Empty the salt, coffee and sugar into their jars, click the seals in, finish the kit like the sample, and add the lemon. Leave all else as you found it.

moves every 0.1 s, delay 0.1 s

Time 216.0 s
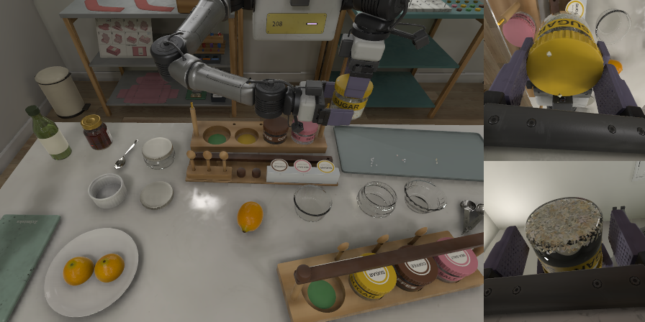C547 R560597385599500489511500599093e447596437 L558584385501600500477500403077e615527442

R502500500500500500460
L500500500500500500500
hold
R499500499500500500460
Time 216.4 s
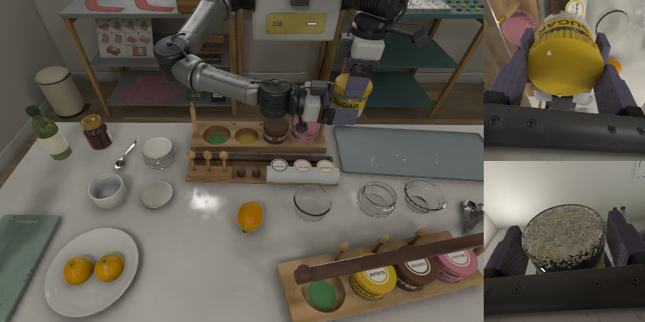C547 R562597385599500489511500599084e449596437 L558584386501600500477500403077e615527442

R499500499500500500460 L501499500
R499500499500500500490
R499500499500500500490
R499500499500501500490
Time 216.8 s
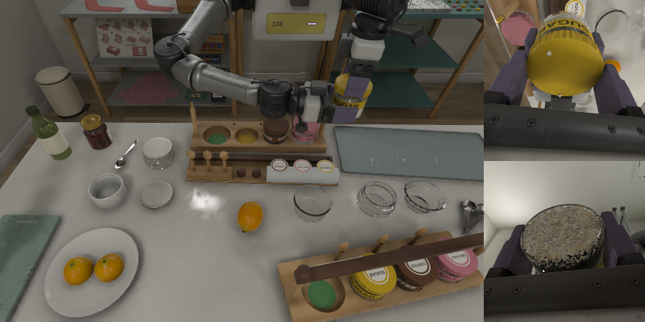C547 R562597385599500489511500599075e449596437 L558584385500600500477500403077e615527442

hold
R499500499500500500500
hold
hold
hold
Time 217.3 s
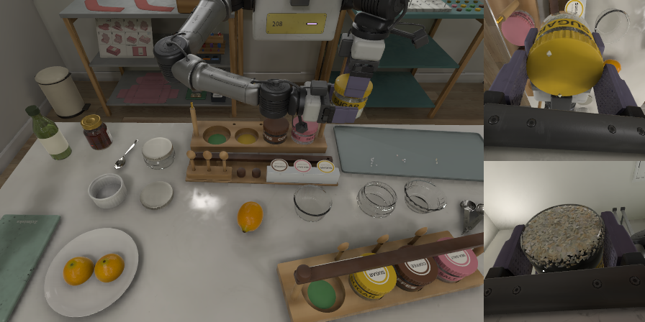C547 R562597385599500489511500599075e449596437 L558584385500600500477500403077e615527442

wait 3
L500499501501512500500
L500499501501525500500
L501499501501538500500e506507496
L501499501501547500500
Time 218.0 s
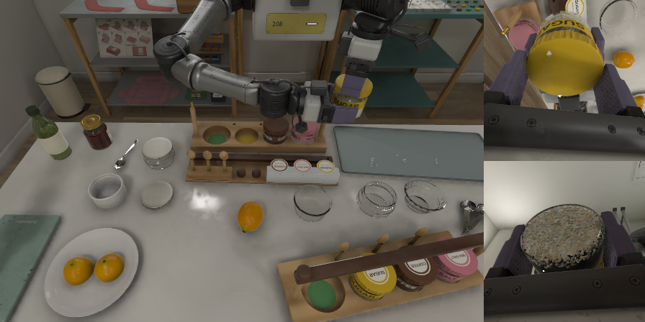C547 R562597385599500489511500599075e449596437 L558584386500600500454500411077e617528442

L501499501501551500500
L501500501501552500500e506511496
L502499501501552500500
L502499501500552500500
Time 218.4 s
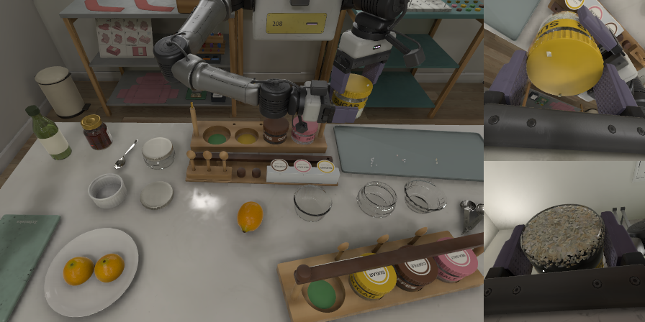C547 R562597385599500489511500599075e449596437 L558584386500600500406500467077e619533439

L502499501500552500500e505509496
L502499500500552499500
L501499500501552499500
L501499500501552500500e503509496
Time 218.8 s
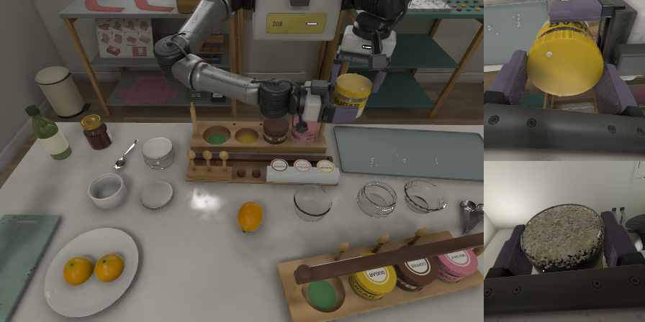C547 R562597385599500489511501599075e449596437 L559584386500600500410500543077e622537438

L501499500500552500500
L502499500500552500500e503508497
L501499499501553500500
L501498499501552500500e500507497
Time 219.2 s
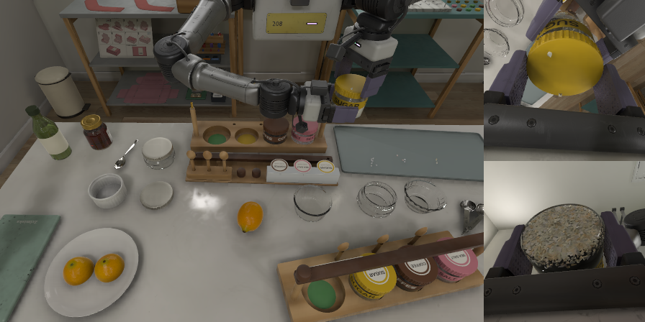C547 R562597385599500489511501599075e449596437 L559585386500600500466500594077e623542436

L500498499500552500500
L500498500500552500500
L500499500501552500500e500507498
L500498500501551500500
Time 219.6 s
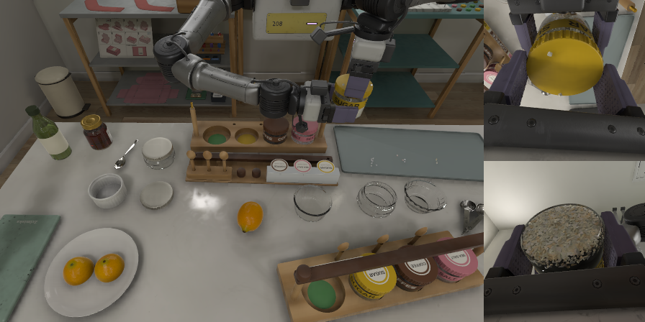C547 R562596385599500489511500599075e449596437 L559584385500600500541500591077e624546434

L500498500501546499500
L500498500501540499500e498504498
L500499500501533499500
L500498500501528499500
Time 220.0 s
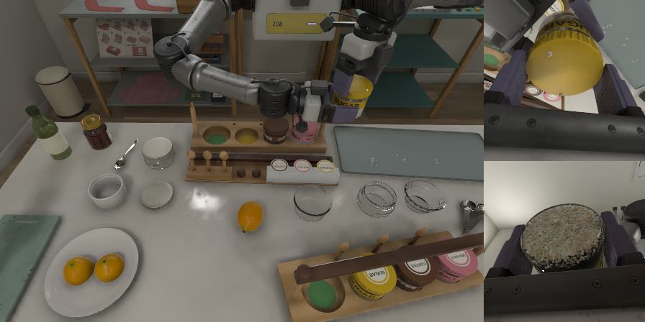C547 R562596385599499489511500599075e449596437 L559585385500600499588500547077e624548434

L500498500501523499500
L500498500501520499500e498499500
L500498501501519499500
L500498501501518499500
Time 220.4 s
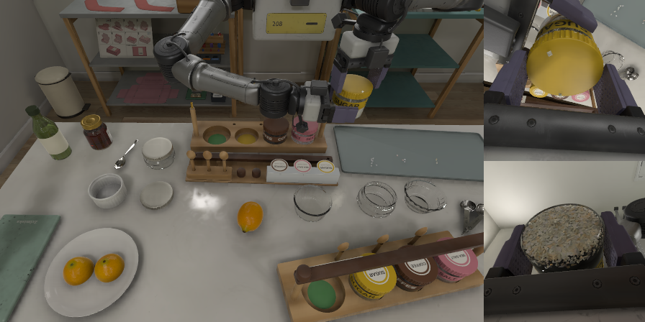C547 R562596385599499488512500599075e449596437 L559585385500600500599500517077e624550433

L500498501500517499500
L500498500500516499500
L500498500500515499500
R500500500500500500500 L500499500500500500500
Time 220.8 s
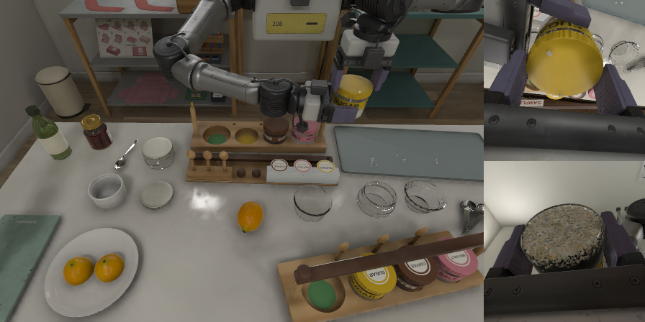C547 R562596384599499485515501599075e448596437 L558585384500600500600500497078e624551433

hold
hold
L500499500500498500500
hold
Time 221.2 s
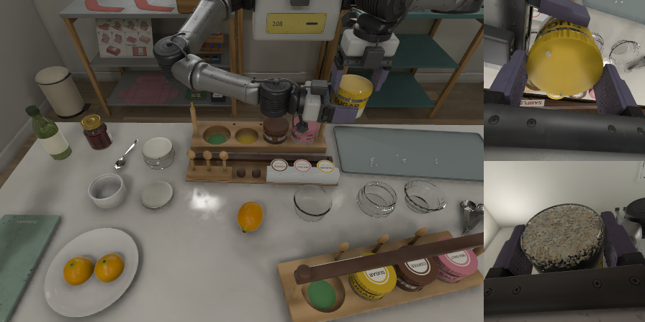C547 R562596385599500486514501599075e448596437 L559585385500600500600500498077e624551433

hold
hold
L500499499500498500500
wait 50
R500500499500501500519
hold
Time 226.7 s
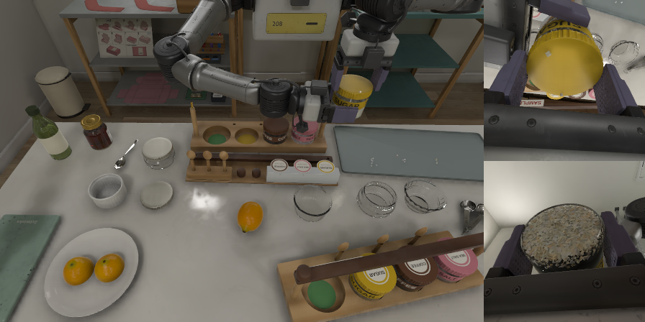C547 R562596385599499487513500599075e448596437 L559585385500600500600500499077e623551433

L500499500500498500500
hold
R500500500
L500500500500501500500
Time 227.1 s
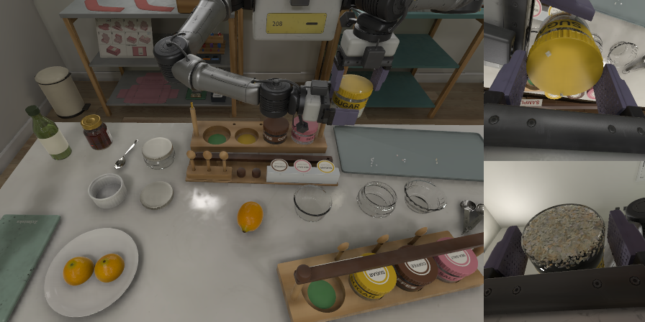C547 R562596384599499486514500599094e449596437 L559584384500600500600500501077e624551433

hold
R495500501
R487500502
R474500502500499500500
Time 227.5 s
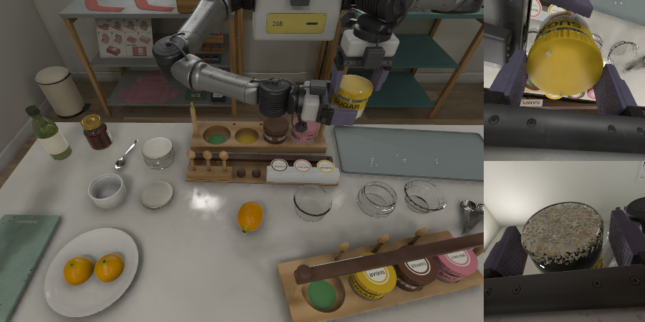C547 R561596385599499486514500599094e448596437 L559585384500600500600500500077e624551433

R461500502500498500500 L499499500
R452500499500498500500 L496499502500498500500
R449500496 L491499506500494500500
R448500492500499501500e473494517 L482500512500488500500
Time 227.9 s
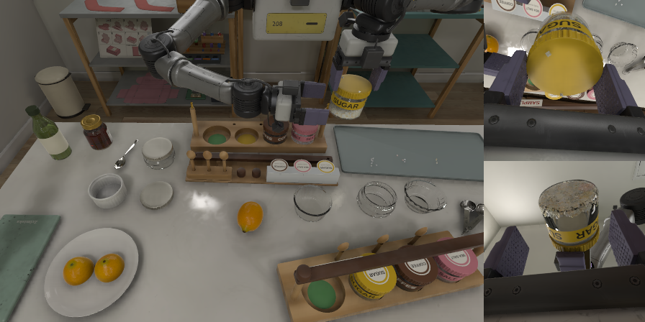C547 R543597385599500488512500599094e437596443 L557585385500600500600500502077e623551433

R447499489e476493516 L473501518500482500500
R447499487e480496515 L465502523500476500500e481492499
R448500488e483498514 L459502528500471500500e476490499
R450501489500500502500e485494512 L456503530500469500500e471490499
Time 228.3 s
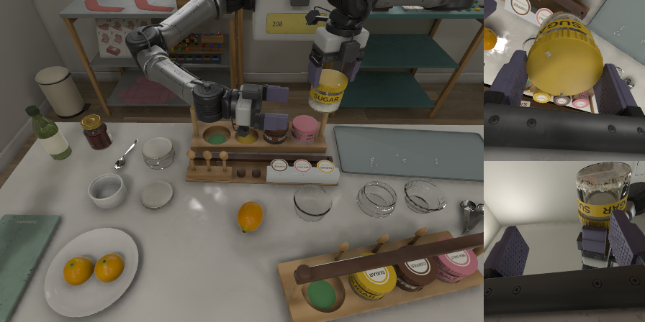C547 R520596380599500489511501599094e426595450 L545586394500600500595500532077e618549432

R453502491501500506500e486488510 L456504529501469500500e469491500
R457504495501499513500e486480510 L457508527501468500500
R462507499502499520500e487473509 L459514524500468500500
R465508501502499524500e489468508 L461522522500469500500
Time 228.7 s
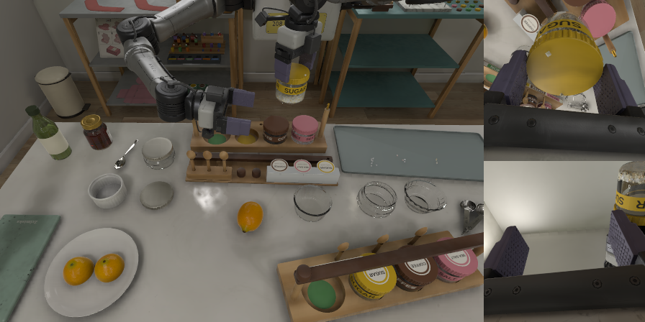C547 R500598377598514489510501599094e420590455 L526589406500600500570500572077e605545432

R466508503503499527500 L462529519500469500500
R466508503503500528500 L464534516500469500500
R465509503502500528500 L466537514500469500500
R465509503502499528500 L471539513501473500500
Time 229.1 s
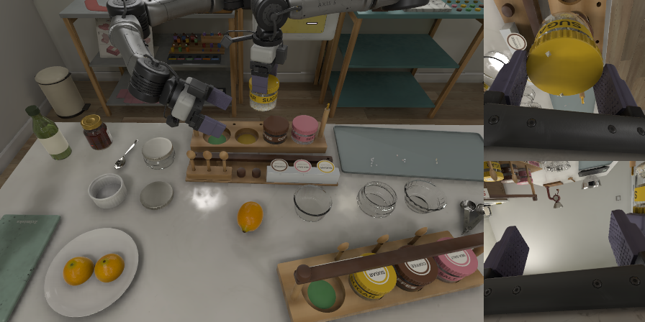C547 R485601378585551491510501600094e416576458 L509602414500600500530500595077e591548432

R465507503503499528500 L477541511500479500500e476517501
R464507503503499528500e502474501 L485542506500486500500e482517501
R464507504502499528500 L491543503500492500500
R463506504502499528500 L496539501
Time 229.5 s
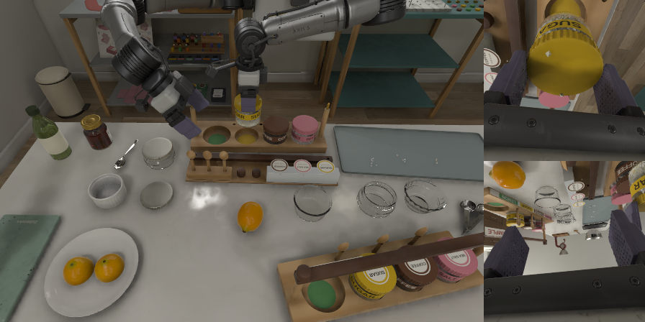C547 R469605379557582495508501600094e416566459 L500621417500600501502499600077e580556432

R464506504503499528500 L499532501
R464505503503499527500 L501525500
R465504503502499526500 L500519500
R472503502502499521500 L500515500e498506500
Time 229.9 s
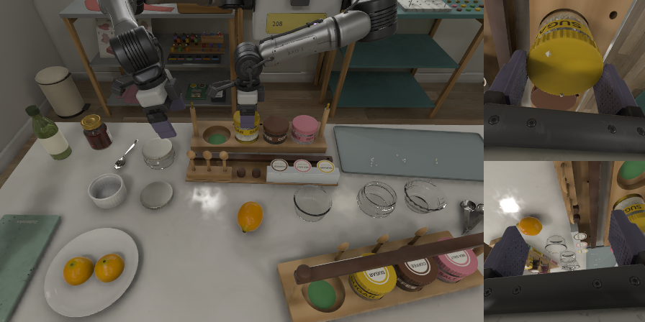C547 R453607381520598498506501600094e417558459 L500634418500600501501499600077e577565431

R481502502502500515500 L500512500
R490501501501500509500 L500507499
L500505500
R500500500
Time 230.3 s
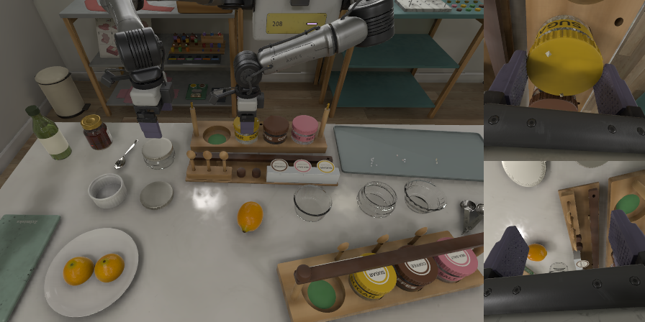C547 R446608382500600500505500600094e419555459 L500639418500600501501499600077e577568431

L500501500
hold
hold
hold
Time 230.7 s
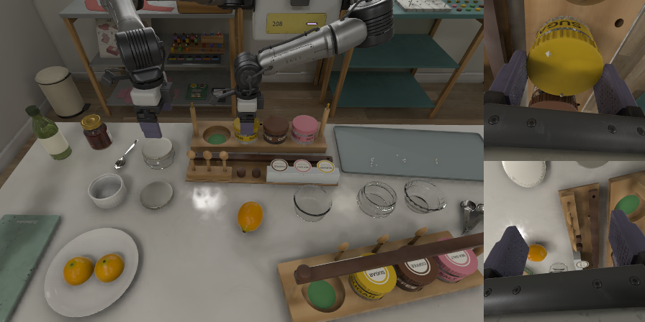C547 R446608382500600500505500600094e419555458 L500640418500600501501499600077e576568431

hold
hold
L501500500500499500512
hold
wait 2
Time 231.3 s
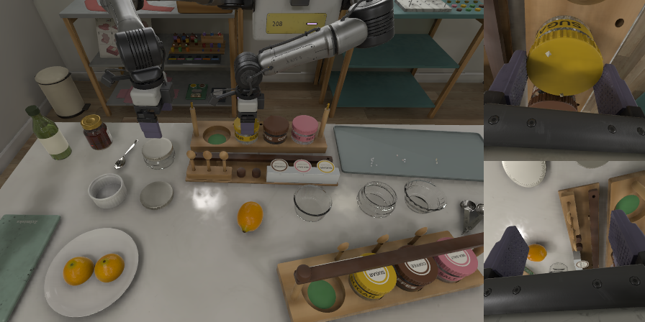C547 R446608382500600500505500600094e419555458 L500640418500600501500499600077e577568430

hold
hold
hold
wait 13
L500495500
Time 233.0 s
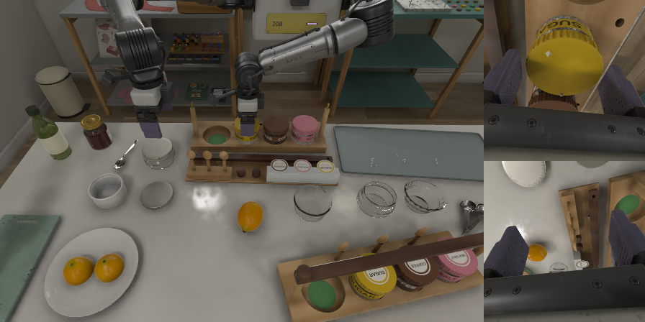C547 R446608382500600500505500600094e419555458 L500640418500600501500499600089e577568430

L501490498499500500500
L505486492496500500500
L510485485493501500460
L517487475488501501460
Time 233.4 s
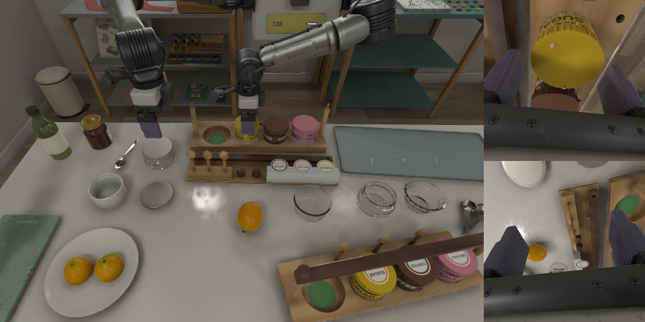C547 R446608382500600500505500600094e419555458 L501636417500600498500502600089e578566430

L524493465484501501460e519483498
L529501458481501500500e519484499
L531507455479501500500e519491498
L529511459480501501460e517496498
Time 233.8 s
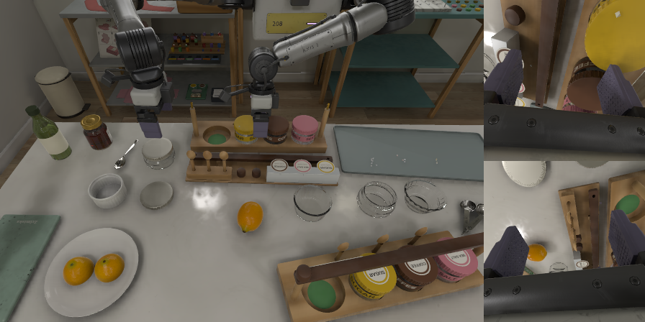C547 R446608382500600500505500600094e419555458 L511633402499597476502524597083e585559430

L524512466483500501500
L517510475488500500500
L511506484493500500500
L506503492496500500500
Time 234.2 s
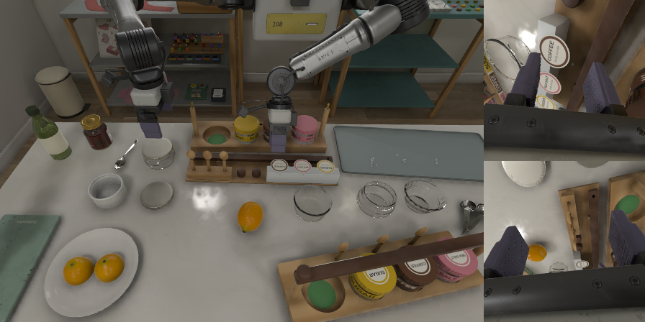C547 R446608382500600500505500600094e419555459 L521638388498588453502547588047e591559429

hold
hold
hold
hold
